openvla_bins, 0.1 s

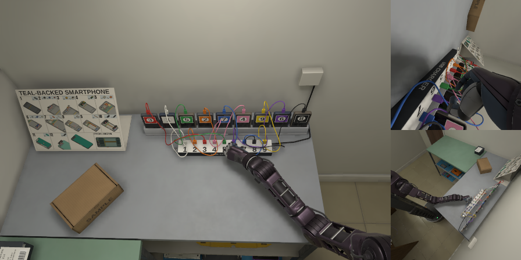R 158 67 1300, 5 -52 85, -100 -1 5, 7, tips 15 25 91, 15 54 91, 5 37 63, -8 34 56, -18 33 50. Base. Camera 1240, -8 -52 -85

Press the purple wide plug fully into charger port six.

128 126 131 128 128 128 23 128 128 128 128 128 128 128 128 128 128 128 128 128 128 128 128 128 128
